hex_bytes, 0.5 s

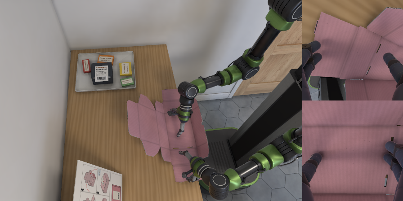R 180 1103 536, -21 98 -2, -20 -2 98, 110, tips 0 -64 146, 12 63 147, -12 62 147. L 210 1066 299, -27 91 30, -36 -39 85, 109, tips 0 64 145, 12 -62 147, -12 -62 147. Base. Camera 1123, 4 85 53, 100 -4 0

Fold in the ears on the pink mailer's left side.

80080080080080080043B8008367FD8007C280D8007B28015B380E7E36994482F51D080080180D800800800800800800800800800
